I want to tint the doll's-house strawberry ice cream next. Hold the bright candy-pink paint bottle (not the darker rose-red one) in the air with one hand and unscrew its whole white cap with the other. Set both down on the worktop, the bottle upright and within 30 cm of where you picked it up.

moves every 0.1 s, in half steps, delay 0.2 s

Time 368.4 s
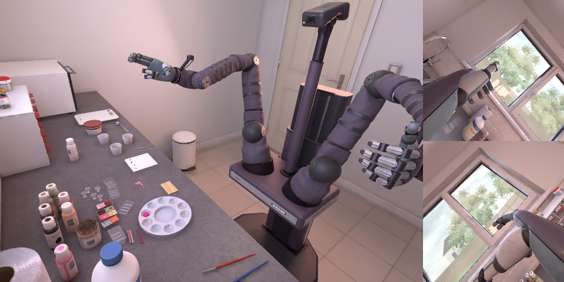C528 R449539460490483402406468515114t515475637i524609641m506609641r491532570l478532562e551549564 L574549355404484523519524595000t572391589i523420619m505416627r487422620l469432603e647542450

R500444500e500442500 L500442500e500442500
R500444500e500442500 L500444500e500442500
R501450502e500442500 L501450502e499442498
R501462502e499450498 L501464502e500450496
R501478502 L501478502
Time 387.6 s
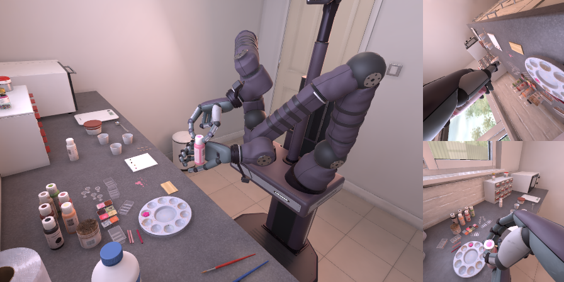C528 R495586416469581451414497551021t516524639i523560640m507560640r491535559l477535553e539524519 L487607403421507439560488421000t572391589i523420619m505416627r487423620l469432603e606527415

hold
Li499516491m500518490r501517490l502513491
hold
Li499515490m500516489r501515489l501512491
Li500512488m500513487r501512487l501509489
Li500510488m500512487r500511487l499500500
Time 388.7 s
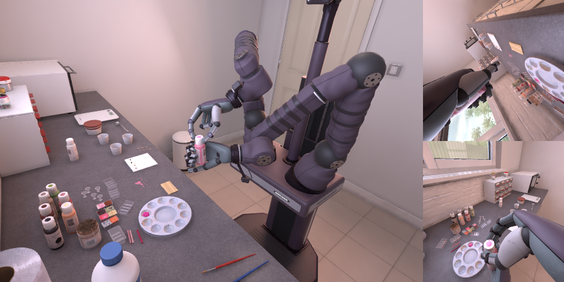C528 R495586416469581451414497551021t516524640i524560640m507559640r491535559l477535553e539524519 L487607403421508439560488421000t572391589i522442604m505450595r489454588l470445594e606527416

Li500502498m500502496r500499500l500502498
R501498502501500502500t501508499 Lt499499500r500500499
Ri499495498 Lt497499500i500503497m500500499r500501498l501502497
Rt501507499 Lt496498499i500504496m500500498r500501498l501503497
Rt500506499i499496499 Li500504495m500500497r500501497l501503497
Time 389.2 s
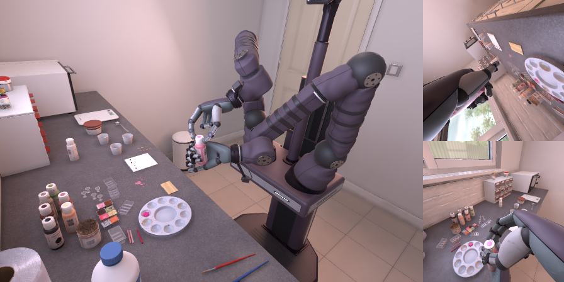C528 R495585416469582451414497551020t515525639i524560641m506560640r491537558l477535552e539524519 L487607403421508439560488421000t571391589i522442603m505456583r489457585l471447592e606527416

Rt500505499i499497499m500498499r500499501l500500501 Lt495498499i500504494m500500496r500501496l500503497
Rm500499500r500499502 Lt495498499i500504494l500503497
Rt501504499r500499502l501499502 Lt495498499m500500495r500501496
Rt501505499r500499502l501499502 Lt496498499i500503496m500500495r500501496
Rt501506499m500498499 Li500502496m500500495r500501496l500502498
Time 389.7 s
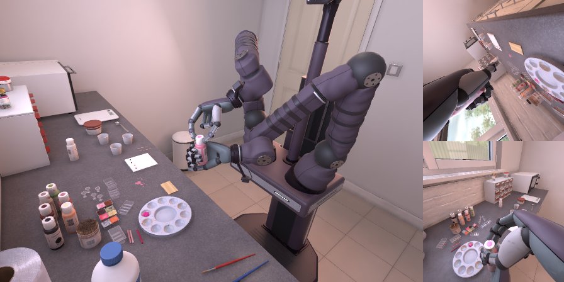C528 R496585416469582451414497550021t515524639i524560641m506560641r491536559l477535553e539524519 L487607403421508439560488421000t564388587i522449595m505458580r489459582l471451588e606527416

Rt502508499i500496499m500497499 Lt498499500i500502496m500500495r500501496
Rt502510498m500496498r500501498l500501499 L502496503i500502496m500500495
R498500501l499501498 Li500502496m500500495r500501496l500501498
Rt502509499m500497499r500501498 Li500502496m500500495
Rt502507499 Li500502496m500500495r500501496l501501498
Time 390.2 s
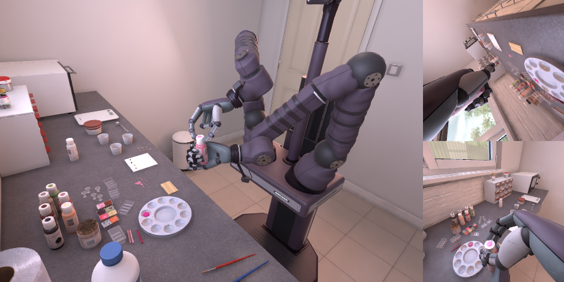C528 R496585416469582451414497550020t515524639i524559641m506559641r491536559l478535554e539524520 L487607403421508439560488421000t560386587i522452588m505461577r489461579l471453587e606527416

Rm500498499 Li500501496
Rt502506499i499498499 Li500501496m500500495r500501496l500501498
Rt501505499m500499499r500499501l501500501 Li500501496l500501498
Rt501504500r500499502l501499502 Li500501496m500500495r500500496l500501498
Rt502505500r500499503 Li500501496r500500496l500501498
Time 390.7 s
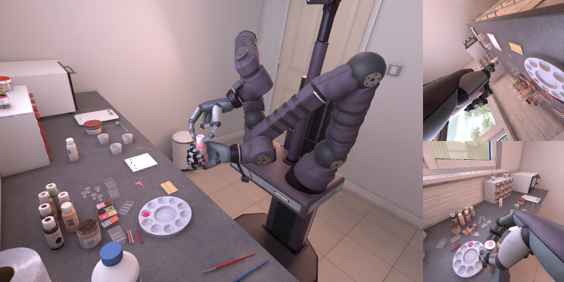C528 R496585416469582451414497550020t515524639i524559640m506559640r491536558l477535553e539524519 L487607403421508439560488421000t560386587i522454582m505463575r489463577l472455585e606527416

Rt502509498i500498499m500498499r500500501 Li500501496m500500495l500501498
Rt502509498l500500499 L499498503i500501496r500500496l500501498
Rt501507499i500499500m501499500r500500499 L497498502i500501496m500499495r500500496l500501498
L494500501i500501496m500499495l500501498
L494500501i500501496m500499495r500500496l500501498
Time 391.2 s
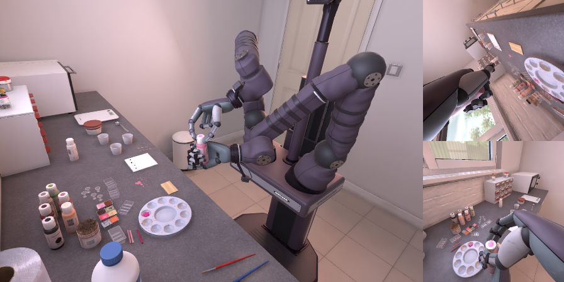C528 R496585416469582451414497550020t515524639i524558640m506559640r491535560l478534554e539524519 L486607403421508439560487421000t560386587i522457579m505465573r489465574l472456583e606527416

Rt502505499 L494500501i500501496m500499495l500501498
Rt502504499i500499499r500500501l500500501 Li500500496m500499495r500500496l500501498
Rt502503499r500499502l500499502 L494498501i500500495m500499495l500501498
Rt501502500i499500500r500499503l500499503 L494498501m500499495r500500496
Rt501503499r500499503l500499503 L494498501i501500495m500499495l500501498
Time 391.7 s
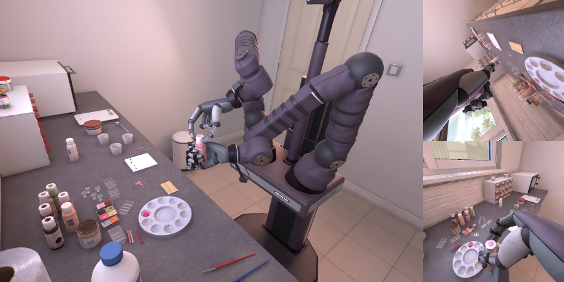C528 R495586416468582452414497551020t515524640i524559640m507560641r491535560l478534554e539524519 L485607403421508439560488421000t560386587i521459578m505466570r489467572l472458581e604528415

Rt501506499i500498500m499497499l500500501 L494500501t502501500i501500495m500499495r500500496
Rr500500499l500500499 L494500501t506503501m500498495l500501498
Rr500501498l500501498 L493500500t508504502i500500495m500498495r500500496
Rr500501498 L491498501t509504502m500498495l500501498
Rt502503500i499499500 L491498501m500498495r500499496
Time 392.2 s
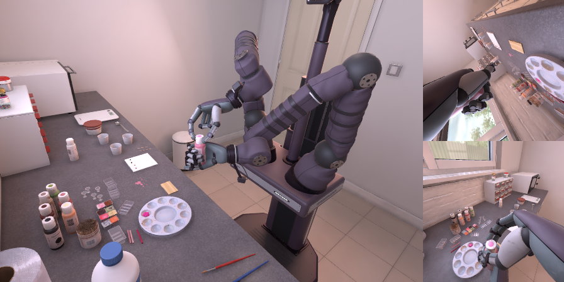C528 R495586416468582452414496551020t515525639i524559640m506561641r491534563l478533556e539524519 L483607403421508439560488421000t564388588i522461576m505468568r489469569l472460579e603528415

Rt502502500m500497499r500500501l500500501 L491500501i500500495m500498495r500499496l500501498
Rt501501500r500499502l500499502 L493500500m500498495r500499496
Ri500499499r500499503l500499503 L493500500m500498495r500499496l500501498
Ri500500499m500497498r500499503 L493498500i501499495m500498495r500499496
Rt500500499l500499502 Lm500498495l500501498
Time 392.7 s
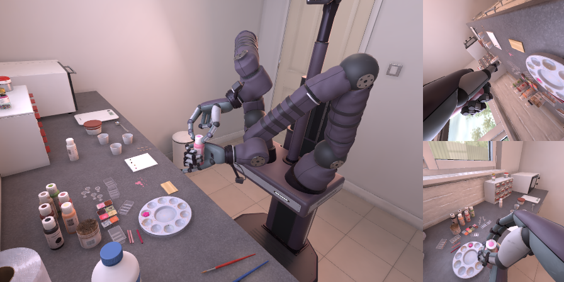C528 R495586416468581452414496551021t516525640i523560641m506562642r491534563l478533557e539524519 L482608403421507440559488420000t572391589i521463574m505470565r489471565l472461577e601529415

Rr500499502 Li500499495m500498495r500499496
Rt500502500i500498500m500495498 Li500499495m500498495l500501498
Rt500506499i499496499m500493497r500500499 Li500499495m500497495r500499496
Rt500511498i499493498m499491496r500501497l500501498 Li501499495m500497495l501500498
Rt501512497i499493498m499490496r500501497l500501497 Lm500497495r499499496l501500498
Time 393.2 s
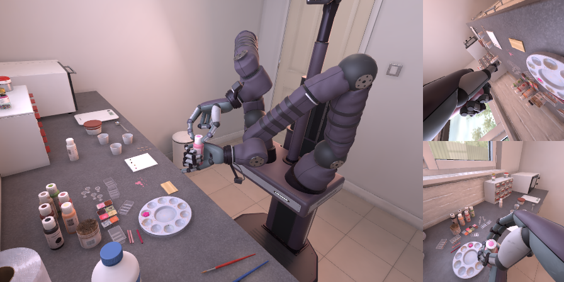C528 R495586416468581452414496551021t516526639i524560641m507563642r491533566l478532559e539524519 L481607403420506440559488420000t572391589i521464573m505471563r489472563l472463575e600529415

Rt500506499i500497499m500495498r500500499l500500499 Li500499495m500497495
Rt500499500i500501500m501500500r500499502l500499502 Li500499495m500497495r500499496l500501498
Rt500497500i500503500m500503500 Lm500497495
Rt500495500i500505500m500504500 Li501498494m500497495r500499496
Rt500488500i500510500m500509499r500500502l500500501 Lm500497495l500500498
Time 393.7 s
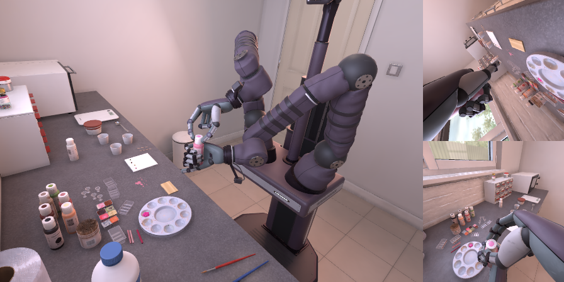C528 R495585416468581451414496550021t515526639i524561641m507564642r491533565l478532558e539524519 L481608403421507440559488421000t572391589i521466572m505472562r489473561l473464574e600529415

Ri499511499m500507499r500500503l500500502 Li500498495
Rt500492500i500506500m499504499r500500503l500500503 Li500498496m500497496l500500498
Ri500501500r500500503
Rm500499500
Ll500500498
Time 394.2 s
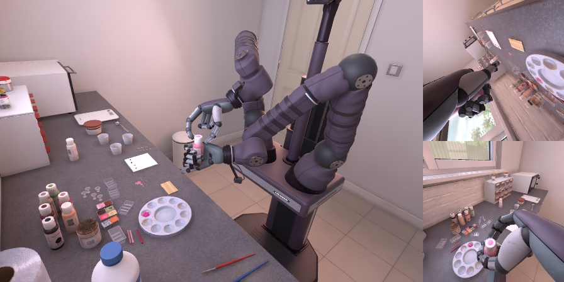C528 R495586416468582452414497551044t515513639i524572640m506572641r491533569l478532562e539524519 L481608403421507439560488421000t572391589i521466571m505472561r489474561l473465573e600529415

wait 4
R502492503497500502500
R502482503489500505500
R505472504484500508500
R505466504480500510500
R505470504484500508500
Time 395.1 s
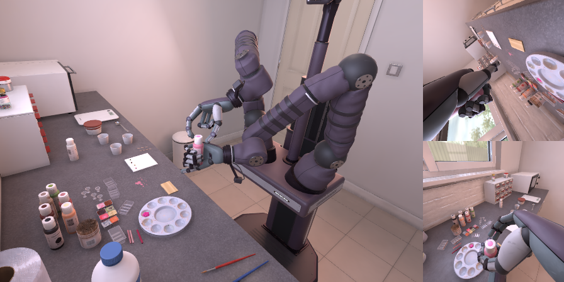C528 R495583416467579448414497551044t515513639i524572640m507571641r491533570l478532562e539524521 L481608403421507439560488421000t572391589i521466571m505472561r489474561l473465573e601529415

R502478503
R501488502495502503500
hold
R503498501
hold
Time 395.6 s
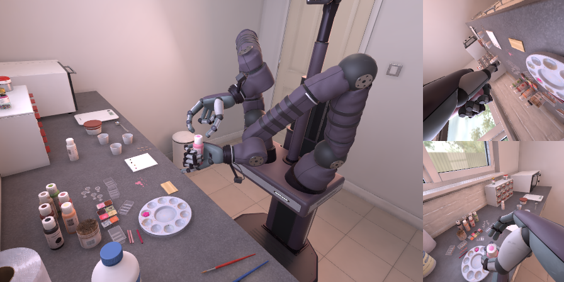C528 R495579416464574443414498551044t515513639i524572640m507571641r491533570l478532562e540524524 L481608403421507439560488421000t572391589i521466571m505472561r489474561l473465573e601529415

hold
Rt500499501i500502501m500499499
Rt500491502i499511502m499490495
Rt500478502i496524502m498473475
Rt500470499i495531500m499467453
Rt500474496i493525498m502478451
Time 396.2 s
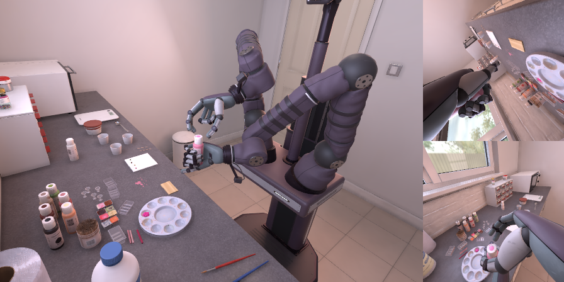C528 R495579416463573443414497552054t515502641i522584643m505557631r491533570l478532562e540524524 L481608403421507439560488421000t572391589i521466571m505472561r489474561l473465573e601529415

Rt500485496
hold
Rm500500496
hold
R502500503498500501500t500510503i499488500
R502500503497500502500t500511503
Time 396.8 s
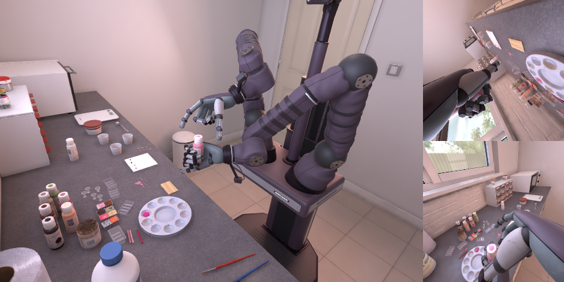C528 R495579416463573443414498552082t515475637i515609641m507535580r491533570l478532562e540524524 L481608403421507439560488421000t572391589i521466571m505472561r489474561l473465573e601529415

R503502505495500503500t500514502i500489500
R503502505493500504500t500510500i500489500
R503502505493500504500i500489500
R503502505492500502500i500489500
R503502505492500502500t500506498i500489500
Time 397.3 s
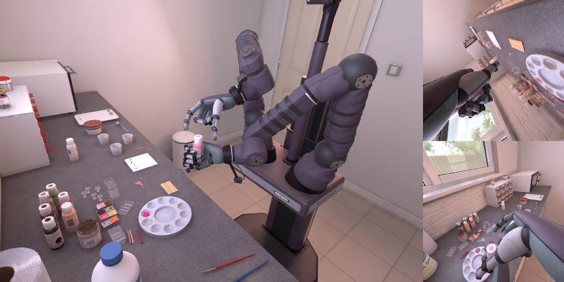C528 R495580417462571440414498552054t515494641i515589641m507535580r491533570l478532562e540524525 L481608403421507439560488421000t572391589i521466571m505472561r489474561l473465573e601529415

R503504505492500502500t500511500i500488500
R503504505493500504500t500512500i500489500
R503504505491500505500t500510500i500494500
R503502505491500505500t500508500i500497500
R503504505493500504500t500502500i500498499
